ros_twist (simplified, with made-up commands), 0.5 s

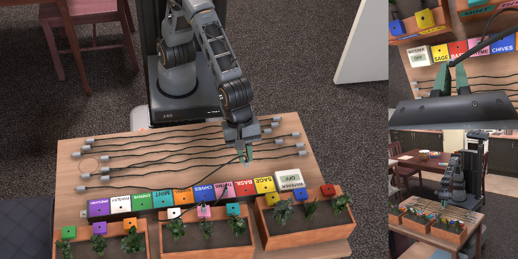R 544 147 906, 42 13 -90, 3 -99 -13, 12. Base. Camera 1196 -68 1886, -61 7 -79, 11 99 0

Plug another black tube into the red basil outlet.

twist: {linear: {x: 0.033, y: 0.002, z: -0.091}, angular: {x: -0.17, y: -0.17, z: 0.18}}
gripper: {position: 0.000}
cmd_vel: {linear: {x: 0.000, y: 0.000}, angular: {z: 0.000}}
